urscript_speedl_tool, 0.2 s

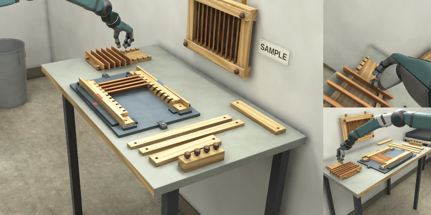R -168 700 1969, -13 97 20, 87 1 49, 12, tips 15 34 124, 21 60 125, 4 60 125. Base. Camera 763, 1 46 89, 100 -1 0

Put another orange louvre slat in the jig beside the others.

speedl(in_tool([0.002, 0.003, 0.044, -0.03, 0.00, -0.06]), a=5)
rq_move(224)
set_thumb([0.000, 0.000, 0.000])
set_index([0.000, 0.000, 0.000])
set_middle([0.000, 0.000, 0.000])
set_base([0.000, 0.000, 0.00])
